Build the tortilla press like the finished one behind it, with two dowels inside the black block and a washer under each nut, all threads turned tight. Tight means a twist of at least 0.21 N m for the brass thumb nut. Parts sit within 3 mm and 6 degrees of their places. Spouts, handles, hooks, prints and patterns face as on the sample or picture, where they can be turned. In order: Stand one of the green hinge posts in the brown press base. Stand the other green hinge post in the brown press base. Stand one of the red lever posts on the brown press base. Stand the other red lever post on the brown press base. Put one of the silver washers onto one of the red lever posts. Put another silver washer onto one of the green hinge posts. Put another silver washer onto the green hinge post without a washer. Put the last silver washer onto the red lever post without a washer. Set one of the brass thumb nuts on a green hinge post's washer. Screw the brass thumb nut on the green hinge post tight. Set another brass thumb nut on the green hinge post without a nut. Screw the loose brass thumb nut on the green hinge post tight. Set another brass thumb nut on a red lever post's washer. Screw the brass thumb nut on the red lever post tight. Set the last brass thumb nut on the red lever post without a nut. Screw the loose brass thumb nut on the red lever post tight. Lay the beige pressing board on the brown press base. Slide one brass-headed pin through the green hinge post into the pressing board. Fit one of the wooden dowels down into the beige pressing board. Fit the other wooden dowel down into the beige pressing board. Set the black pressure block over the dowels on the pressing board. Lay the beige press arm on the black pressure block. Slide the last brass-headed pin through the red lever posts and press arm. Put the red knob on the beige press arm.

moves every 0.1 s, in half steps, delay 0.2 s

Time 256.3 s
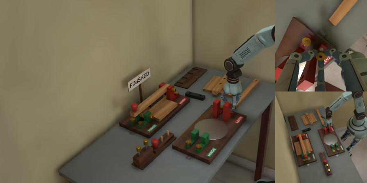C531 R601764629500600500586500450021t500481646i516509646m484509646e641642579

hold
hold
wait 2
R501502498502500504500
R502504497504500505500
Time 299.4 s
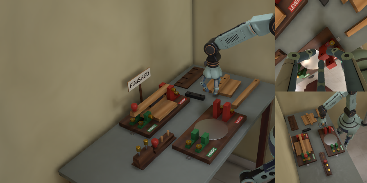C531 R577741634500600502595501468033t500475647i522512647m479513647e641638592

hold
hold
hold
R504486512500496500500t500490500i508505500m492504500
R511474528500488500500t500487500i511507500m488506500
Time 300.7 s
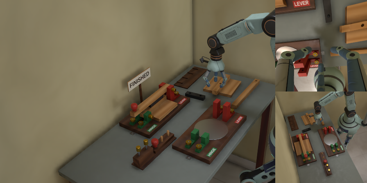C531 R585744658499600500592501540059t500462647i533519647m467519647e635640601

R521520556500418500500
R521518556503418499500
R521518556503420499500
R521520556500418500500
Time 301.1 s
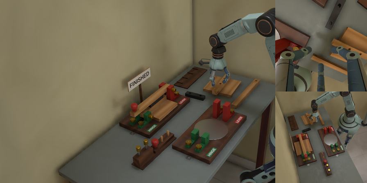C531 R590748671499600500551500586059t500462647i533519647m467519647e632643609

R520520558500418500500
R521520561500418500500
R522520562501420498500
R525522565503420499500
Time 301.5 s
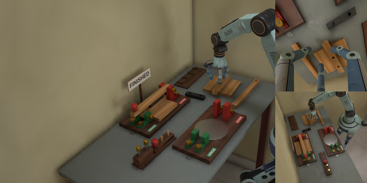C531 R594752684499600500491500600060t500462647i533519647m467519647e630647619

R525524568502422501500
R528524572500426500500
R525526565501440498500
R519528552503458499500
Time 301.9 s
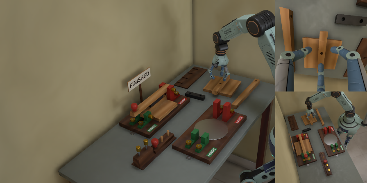C531 R600757699499600500436500577060t500462647i533519647m467519647e629654631

R512530536502474501500
R507530519502488501500
R503522507
R500510500
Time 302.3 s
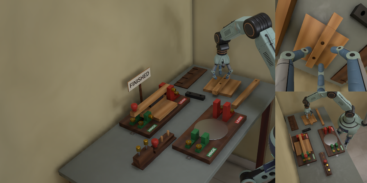C531 R603764709499600500417499556060t500462647i533519647m467519647e628659639

R500502500
hold
R500500500
hold
hold
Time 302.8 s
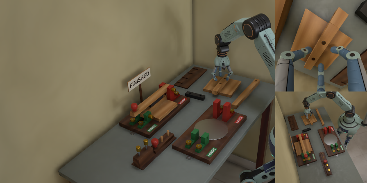C531 R604766710499600501417499556060t500462647i533519647m467519647e628659639

R500512500
R500522500
R500526500
R500526500
R500524500
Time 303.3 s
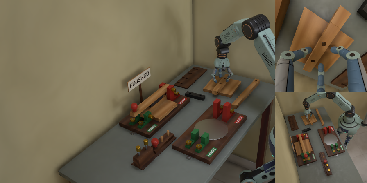C531 R604770710499600501417499556060t500462647i533519647m467519647e628660641

R500516500
R500508500
hold
hold
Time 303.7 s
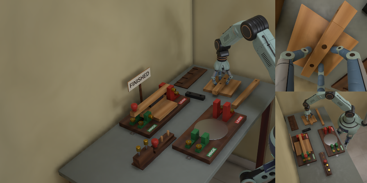C531 R604774710499600501417499556060t500462647i533519647m467519647e627662642

hold
Rt500505500i495497500m505498500
hold
Rt500505500m505498500
Rt500505500i495497500m504497500
Rt500505500i496497500m504497500
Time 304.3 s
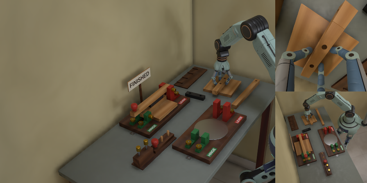C531 R604774710499600501417499556051t500467647i529517647m471517647e627662642

Rt500505500i495497500m504497500
Rt500499500i495497500m505498500
R499500502t500499500i499500500m505498500
Rm505497500
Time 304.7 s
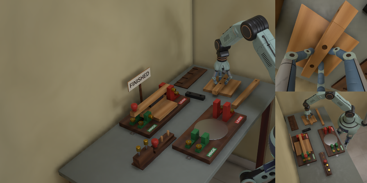C531 R604774710499600501417499556042t500471647i524514647m475514647e627662642

Rm505497500
Ri501500500m505496500
Rm505496500
Rm506496499
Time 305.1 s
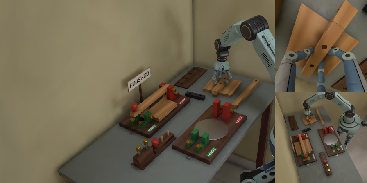C531 R603774710499600501417499556039t500469647i524514647m480513647e627662642

Rt500507498i493496498m507495497
Rt500516494i483490492m515489490
Rt500523490i475485486m522484484
R500486500t500524489m521483484
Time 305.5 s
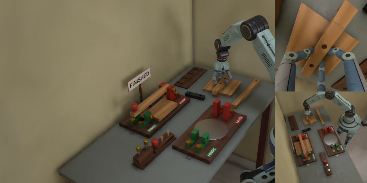C531 R603774710499600501417499556033t500469647i521512646m484511647e627662642

R500464500t500525489i488487492m514483489
R499436497t500524490i496487496m508483492
R498410492i496486496m507482492
R492402476i497486495m506481492
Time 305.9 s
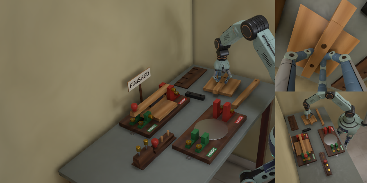C531 R603769710499600500417499556020t500470646i508510641m495510642e628659639

R483402452498502499500
R475416427t500525489i497486495m505480492
R468438409
R464458396498502499500i499485495m504480492
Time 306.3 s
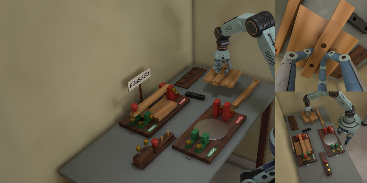C531 R601749702499600501417499556020t500470647i508509642m494509642e631650626

R461470390i499485496m503480493
R461476390498502499500
R460478387498504499500t500527488i500486496m501479493
R461478390i501486496
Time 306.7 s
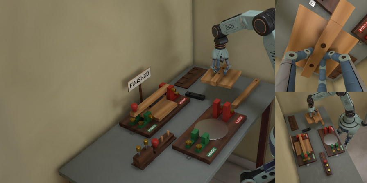C531 R593740679500600501418499557020t500469647i509509642m494509643e634642608

R459476389498504499500
R459476386i502485497m501480493
R462478388497502501500i503484497
R460478387497504501500
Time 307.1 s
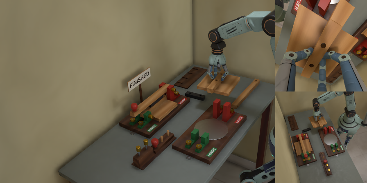C531 R585736654500600501420500560020t500469647i509508642m494509643e640638595

R459478389
R460476387497502501500
R459476386497502501500
R460486392498502499500t500528487m500480494
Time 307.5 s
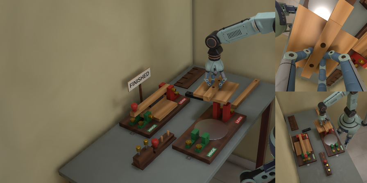C531 R576731629500600500421500561020t500469647i510508642m494509643e647636588

R462504395
R467528410497502501500
R476554437
R488566464
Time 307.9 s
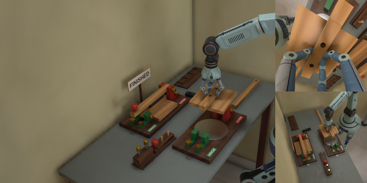C531 R569731606500600500422500562020t500468647i510508642m495508643e646636589

R494564484
R499556494
R499546497
R498528499
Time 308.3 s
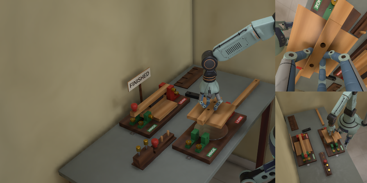C531 R566745599500600499422500563020t500468647i510508643m495508643e639638590

R500512500
R502502501
hold
hold
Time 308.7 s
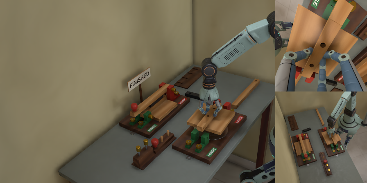C531 R566751599500600499422500563020t500468647i510508643m495508643e636639590

hold
hold
Rm499481494
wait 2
R501494503496506502500
R501492503495512504500
R501494503
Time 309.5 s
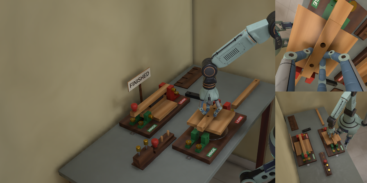C531 R566751599499600498423501564020t500468647i510508643m495508643e637639590

hold
R502500501
R502502501498502499500
R501508506494502494500
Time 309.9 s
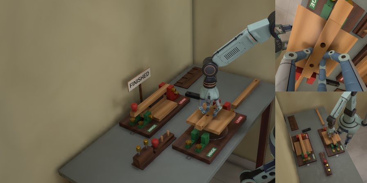C531 R566751599498600497426500567020t500468647i510508643m495508643e637639590

R498514506490500489500
R497518505488498485500
R498518503488500485500
R498516503488500485500
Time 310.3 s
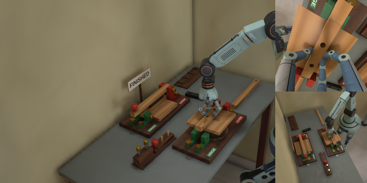C531 R566754600505599491426510567020t500468647i510508643m495508643e631641592

R498516503490500486500
R497514501494500491500
R500512500
R500504500501500503500
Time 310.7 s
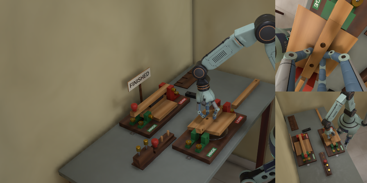C531 R566758601514598484428521566020t500468647i510508643m495508643e623644594

R499500502503500507500
R503498499510500514500
R505498496516500520500
R508502495515500517500
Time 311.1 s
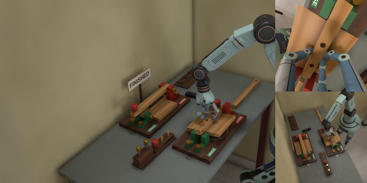C531 R565759601509599488427515566020t500468647i510508643m495508643e626643593

R506508494513500513500
R502514497506500509500
R501518498
R500520500
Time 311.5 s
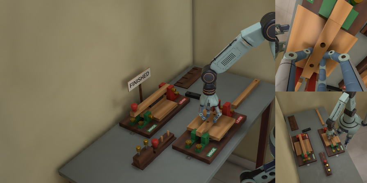C531 R566762600498600497426500567020t500468647i510508643m495508643e631641591

R498518499
R500510500
hold
hold
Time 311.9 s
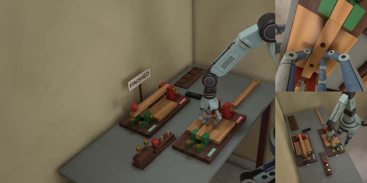C531 R566766600498600497426500567020t500468647i510508643m495508643e628642592

hold
R501504498t500515495i499495499m500491498
Rt500501500i499500500m501500500
R500502500t500498500i502501500m498501500
Rt500496500i504501500m496501500
Rt500492500i515506502m483506502
Rt500492499i518508503m476509503
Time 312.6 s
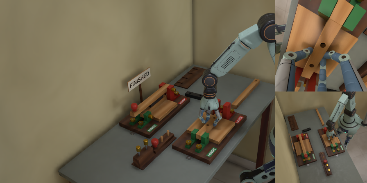C531 R566766600498600497426501567024t500466647i510509643m494510643e628642592

Rt500498500m480507503
Rt500504500i508503502m489503502
R498488499t500507500i503501501
R498466499
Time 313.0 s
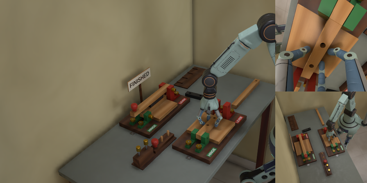C531 R566766600498600497426501567053t500460647i527516645m473517646e628642592

R484452492502496501500
R456450479503490502500
R430462465504480500500
R409476456508468503500
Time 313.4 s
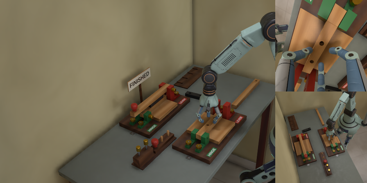C531 R563758598497600498424499565052t500465647i529517646m470517647e631641591

R398484452510458506500
R396486448509452508500
R397486449510448511500
R396486448509442513500
